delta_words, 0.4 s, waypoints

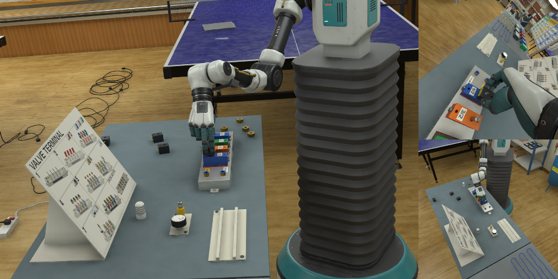R -59 698 1738, 0 100 0, -6 0 -100, 22, tips 15 28 124, 22 65 126, 5 65 125, -10 43 56, -22 42 51. Base. Camera 795, -3 36 93, 100 9 0

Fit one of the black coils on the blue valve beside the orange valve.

R right 1 down 5 away 1 tipaway 0 close 15t504534486i499480493m500485494r500499500l501500501 B500500500
